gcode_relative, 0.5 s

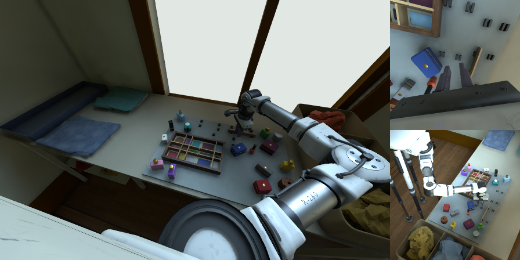R 765 -85 82, -1 1 -100, 92 40 -1, 22. Base. Camera 247 21 621, 65 18 -74, 26 -97 0

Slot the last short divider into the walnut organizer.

G91 G1 X50.8 Y-36.1 Z-0.8 A0.1 B-0.1 C-22.2 S21.8
